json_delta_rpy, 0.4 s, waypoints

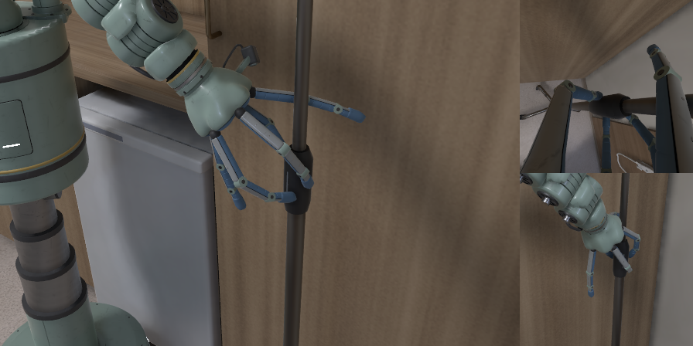R 533 500 1134, 19 66 -73, 96 -26 1, 36, tips 0 -22 189, 113 -37 184, 14 19 192, -16 22 191, -113 -37 184. Camera 1199 321 1576, -83 15 -53, 18 98 0

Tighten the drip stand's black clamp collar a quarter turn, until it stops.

{"arm": {"position": {"x": -1.5, "y": 0.3, "z": 0.9}, "rotation": {"roll": 0.0, "pitch": 0.2, "yaw": -18.8}, "grip": 0.12, "thumb": {"thumb_x": 0.0, "thumb_y": 35.5, "thumb_z": -18.4}, "index": {"index_x": -5.4, "index_y": 1.8, "index_z": 3.3}, "middle": {"middle_x": -23.7, "middle_y": -32.2, "middle_z": -18.5}, "ring": {"ring_x": 24.8, "ring_y": -34.4, "ring_z": -18.2}, "little": {"little_x": 6.5, "little_y": 1.9, "little_z": 3.8}}}
